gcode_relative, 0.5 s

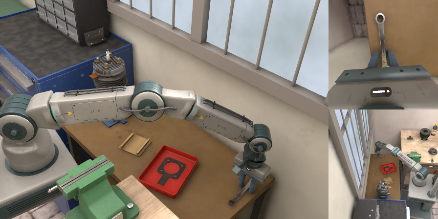R 639 -409 17, 1 1 -100, -23 97 1, 28. Base. Camera -38 -881 943, 45 65 -61, 83 -56 2

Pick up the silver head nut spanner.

G91 G1 X-0.4 Y0.1 Z-2.9 A0.0 B0.0 C0.0 S0.0
